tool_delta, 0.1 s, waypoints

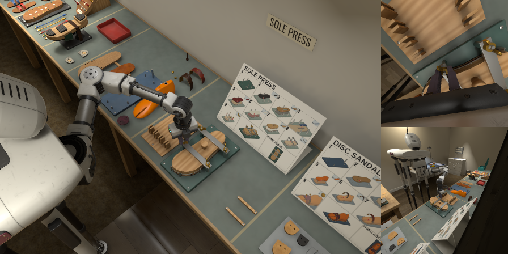R -41 1117 752, 0 100 0, 92 0 40, 16. Base. Camera 2043, -1 80 59, 100 1 0

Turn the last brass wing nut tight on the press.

R500500499500501558484 B500500500
